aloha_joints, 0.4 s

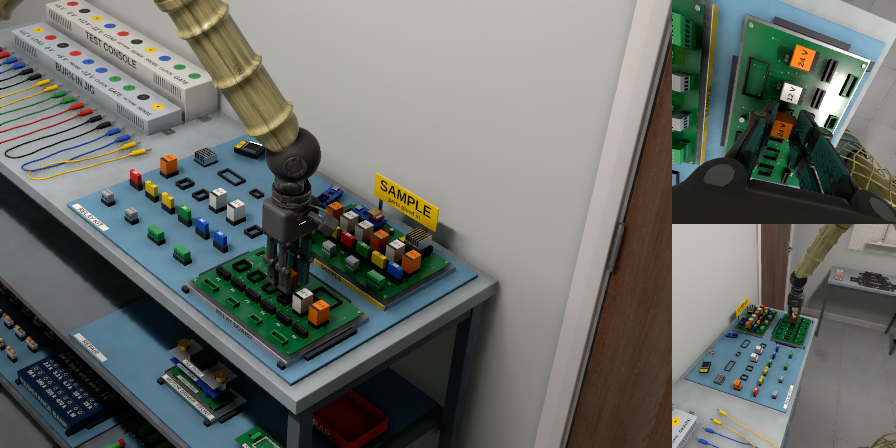R joints 134 18 -26 101 12 -32 53, 659 -582 84, -1 0 -100, -100 6 1, 27. Torso joints 700. Base. Camera -364 -1565 1147, 63 54 -56, 68 -73 6
[2.345, 0.319, -0.451, 1.760, 0.204, -0.555, 0.916, 0.24, 0.700, 0.000, 0.000, 0.000]

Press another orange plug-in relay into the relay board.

[2.317, 0.325, -0.438, 1.751, 0.214, -0.537, 0.922, 0.00, 0.700, 0.000, 0.000, 0.000]
